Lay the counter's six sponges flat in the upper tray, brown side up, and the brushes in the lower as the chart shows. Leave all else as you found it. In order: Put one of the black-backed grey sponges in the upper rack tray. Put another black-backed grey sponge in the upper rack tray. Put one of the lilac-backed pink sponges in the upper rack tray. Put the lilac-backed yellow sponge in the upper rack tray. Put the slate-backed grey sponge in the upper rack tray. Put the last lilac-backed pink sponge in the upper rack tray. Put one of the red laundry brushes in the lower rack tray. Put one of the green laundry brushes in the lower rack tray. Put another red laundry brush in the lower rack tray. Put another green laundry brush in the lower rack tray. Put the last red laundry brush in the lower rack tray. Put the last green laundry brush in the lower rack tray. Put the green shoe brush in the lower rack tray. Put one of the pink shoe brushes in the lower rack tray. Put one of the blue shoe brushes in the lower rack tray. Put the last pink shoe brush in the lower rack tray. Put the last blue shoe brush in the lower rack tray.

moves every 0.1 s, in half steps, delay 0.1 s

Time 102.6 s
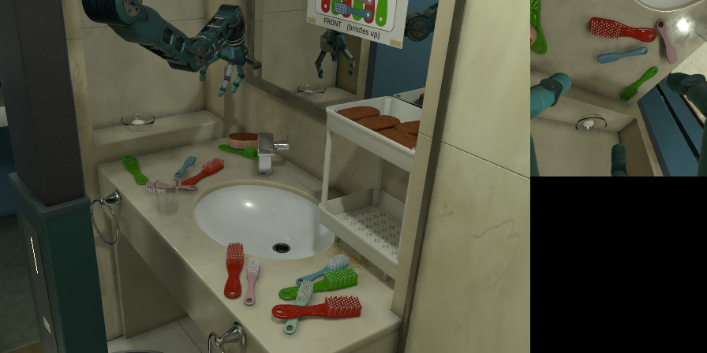C526 R466640706463593496430469435112t500436652i555532652m444532652e451597638

R406520565518488497500
R407518562520490497500
R414518556518490497500
R430514546516492498500
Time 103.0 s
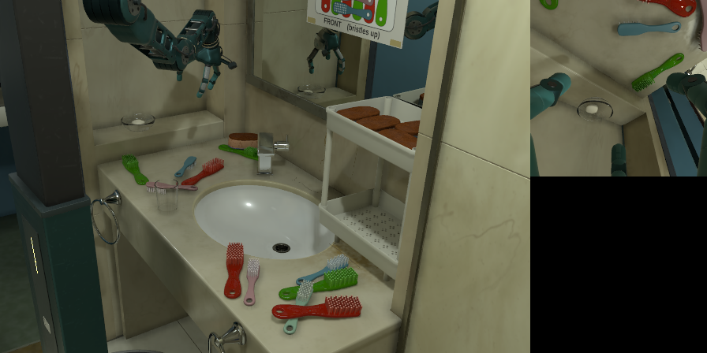C526 R446644720465593505436479426112t500436652i555532652m444532652e440598641

R447508533514494498500
R471506516
hold
hold
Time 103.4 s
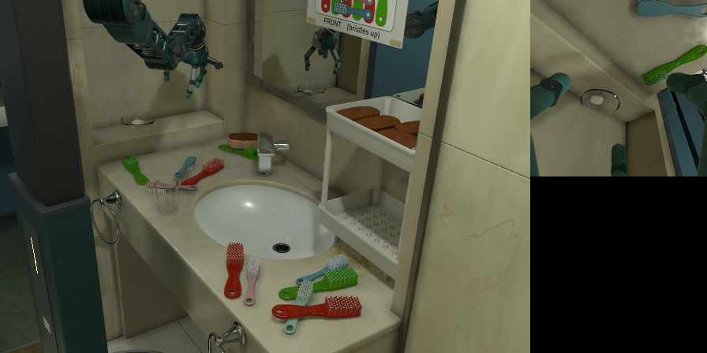C526 R436646726466593510439486422112t500436652i555532652m444532652e434598642

R502498499
hold
hold
B504500500
B515500500
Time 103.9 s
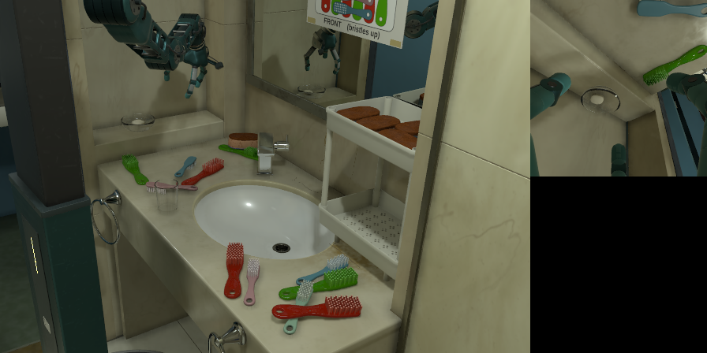C526 R436646726466593510438486423112t500436652i555532652m444532652e434598642

B530500500
B543500500
B552500500
B556500501
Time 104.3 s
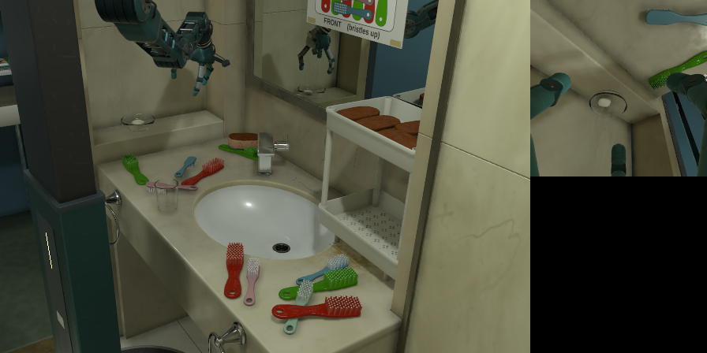C526 R444645733466593511438486422112t500436652i555532652m444532652e443598650

R503502503 B555500501
B549500501
R493496496502500499500 B539500500
B525500500
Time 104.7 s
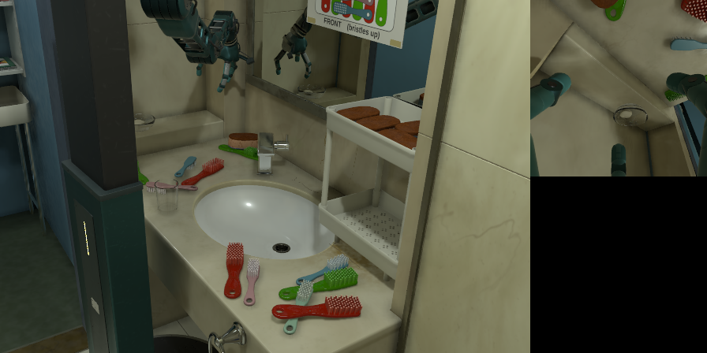C526 R464646749465593510439485422112t500436652i555532652m444532652e461598665

hold
hold
hold
R497496495
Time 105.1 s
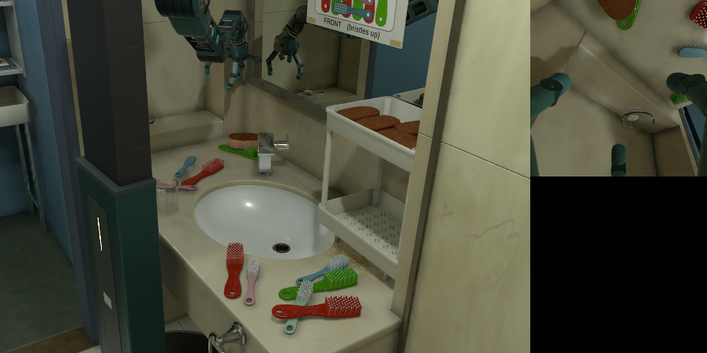C526 R468646753465593510439486422112t500436652i555532652m444532652e466598669

hold
hold
hold
hold
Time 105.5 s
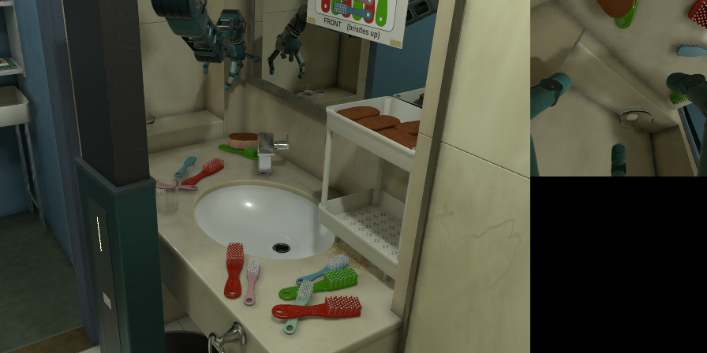C526 R468646753465593511439486422112t500436652i555532652m444532652e465598668

hold
hold
R500508500e500508500
R502520501e500520500
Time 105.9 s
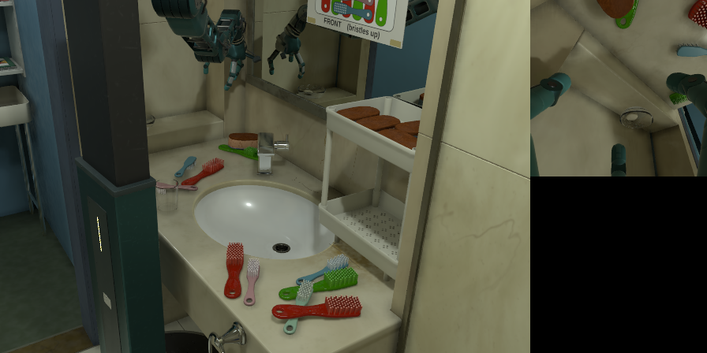C526 R468646752466593511439486422112t500436652i555532652m444532652e466598668

R502534501e500532500
R500542500e500540500
R499550498e499544498
R499550498e499542498
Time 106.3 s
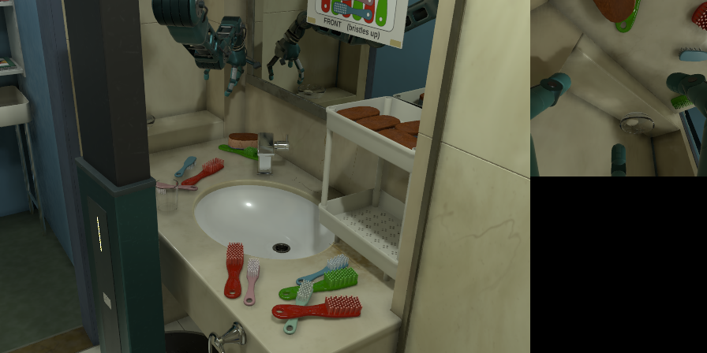C526 R468653753465593511439486422112t500436652i555532652m444532652e466604668

R500544500e500540500
R500540500e500542500
R500540500e500542500
R500542500e500540500
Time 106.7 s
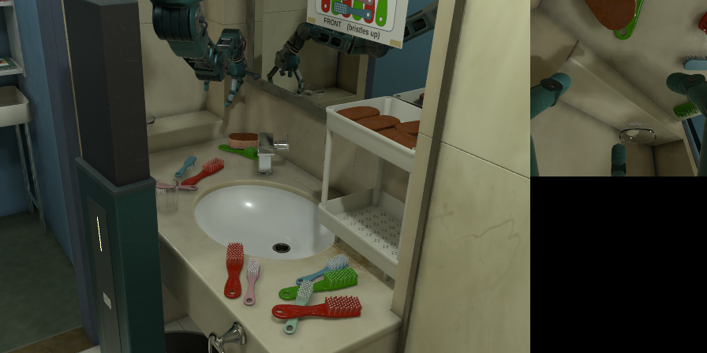C526 R468663753465593511439486422112t500436652i555532652m444532652e465614668

R500538500e500540500
R500540500e500542500
R500540500e500542500
R500542500e500542500
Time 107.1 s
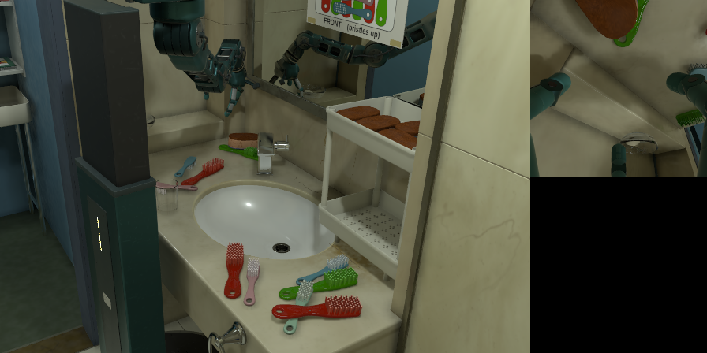C526 R468671753465593511439486422112t500436652i555532652m444532652e465622668

R500542500e500542500
R500540500e500542500
R500538500e500542500
R500532500e500542500
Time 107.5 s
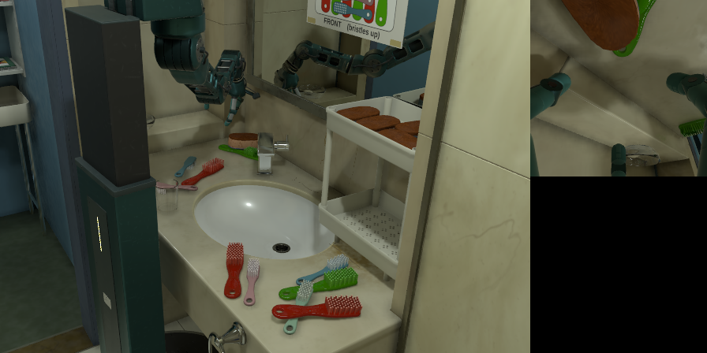C526 R468681753465593511439486422112t500436652i555532652m444532652e465632668

R500520500e500530500
R500508500
hold
hold
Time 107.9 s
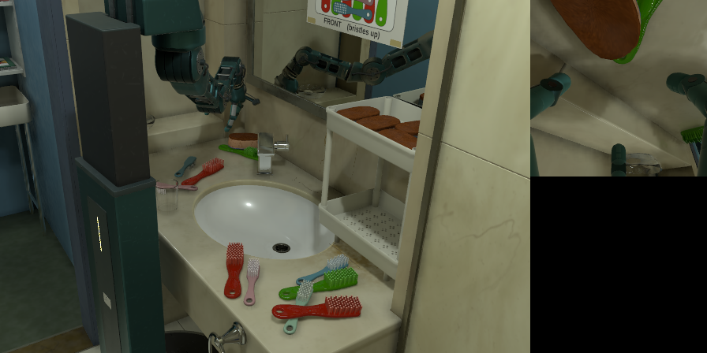C526 R468685753465593511439486422112t500436652i555532652m444532652e465638668

hold
hold
R520504505503506497500
R542506509508512492500
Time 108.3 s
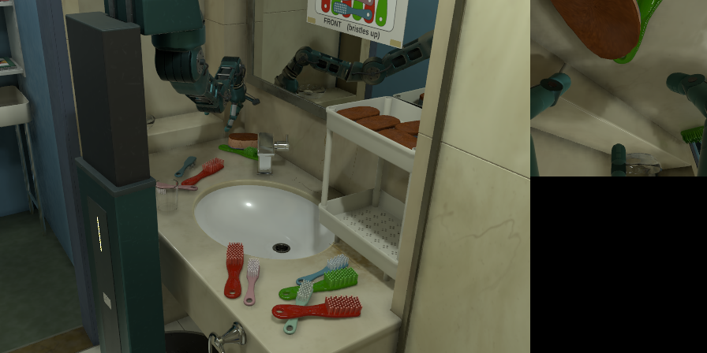C526 R468685753466593511438487423112t500436652i555532652m444532652e465638668

R557508512511516489500
R562510514513516488500
R556510514514516490500
R547508512512514491500
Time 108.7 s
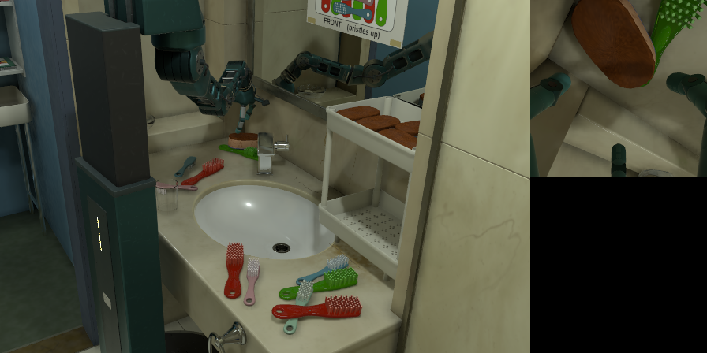C526 R481687756475594522429498430112t500436652i555532652m444532652e468639667

R539504508510510491500
R531504506509508494500
R519502503
Rt500497499
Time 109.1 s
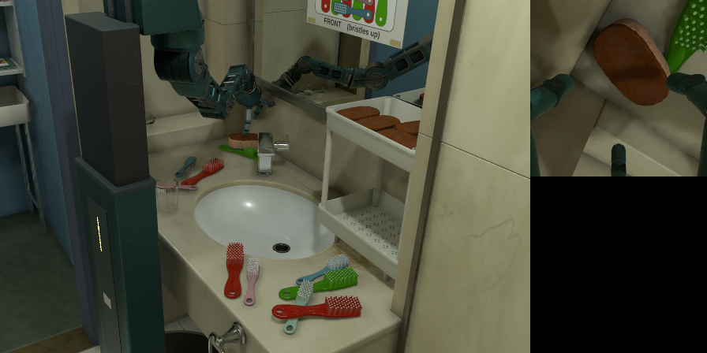C526 R486688758482594531425507434110t500439653i555532652m444532652e469641665

R515500500500502500500t500496499
Rt500495499
Rt500494499
R516502500t500493499
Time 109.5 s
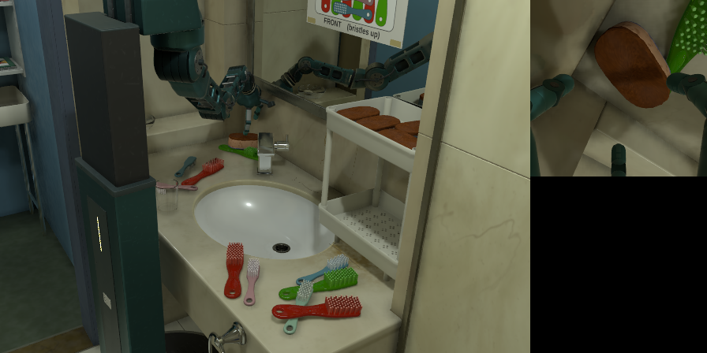C526 R487689758483594531425508434110t500439653i555532652m444532652e469642665

R521524501501504504500t500493498
R525550501t500493498
R525572500
R524574504t500494498
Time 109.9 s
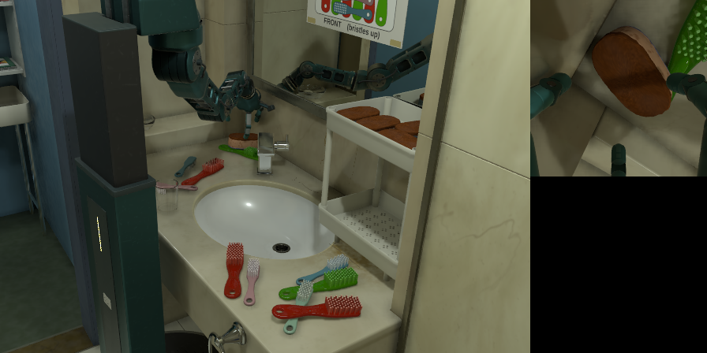C526 R487693758486593534425512435112t500436653i555532652m444532652e469643664

R522566504
R522548504
R522534504t500495499
R522522504491502513500
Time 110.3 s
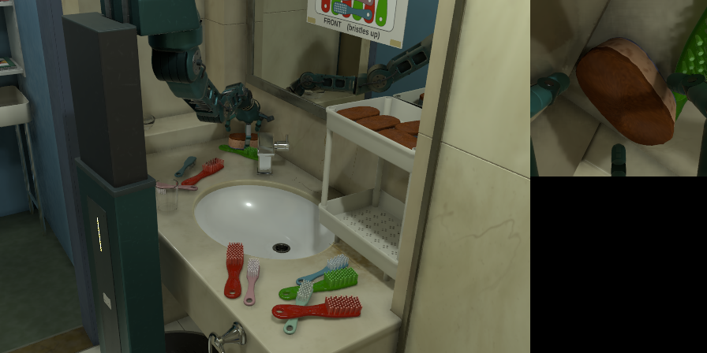C526 R488703758488593535424514436112t500435652i555532652m444532652e468644663

R519518503
hold
Rt500497499
R521516503t500502500i497498500m503498500
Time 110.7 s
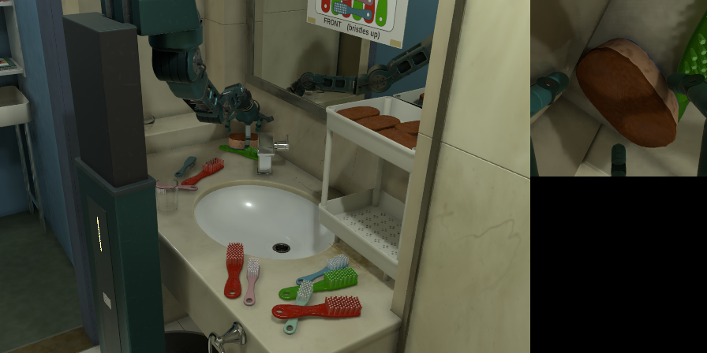C526 R488703758489593536424515437113t500434652i555532652m444532652e468644663

R521506503t500503500
R521496503t500507501i492495501m508495501
R519490503t500510500i487492500m513492500
R517486502t500509499i485491499m515491499
